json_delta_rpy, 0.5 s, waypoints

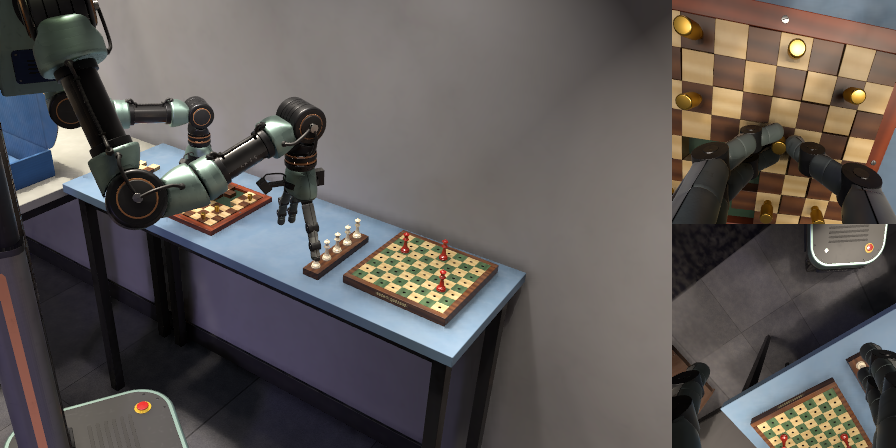R 435 -371 235, 0 0 -100, 0 100 0, 126, tips 0 -75 146, 12 74 147, -12 74 147. L 397 249 37, -3 0 -100, -60 80 2, 2, tips 0 9 145, 12 -9 147, -12 -11 146. Base. Camera -7 -1444 919, 38 78 -49, 91 -42 3

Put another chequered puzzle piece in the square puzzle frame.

{"right": {"position": {"x": -0.1, "y": 0.2, "z": 0.1}}, "left": {"position": {"x": -0.3, "y": 0.0, "z": 0.3}, "grip": 0.06, "thumb": {"thumb_x": 0.0, "thumb_y": 3.7, "thumb_z": 0.3}, "index": {"index_x": 0.0, "index_y": -3.0, "index_z": -0.2}, "middle": {"middle_x": 0.0, "middle_y": -3.0, "middle_z": 0.0}}, "base": {"forward": 0.0, "left": -0.1, "turn_left": 0.0}}
